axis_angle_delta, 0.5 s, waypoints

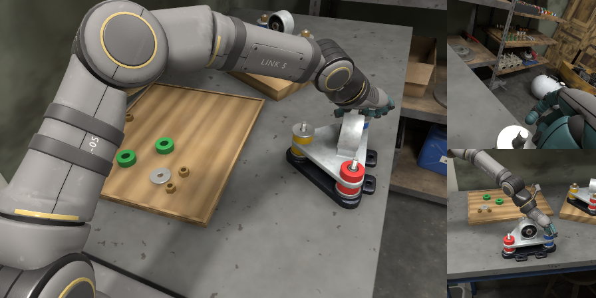R 631 -240 77, 38 16 -91, 39 -92 0, 32, tips 13 9 91, 13 70 92, 5 37 58. Base. Camera 12 -246 516, 66 34 -67, 41 -91 -6

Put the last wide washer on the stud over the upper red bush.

position: -1.5 2.0 3.3; rotation: -0.01 0.00 1.00 5.6; gripper: 3.3; thumb: 0.0 0.0 0.0; index: 0.0 0.0 0.0; middle: 0.0 0.0 0.4
base: 0.0 0.0 0.0
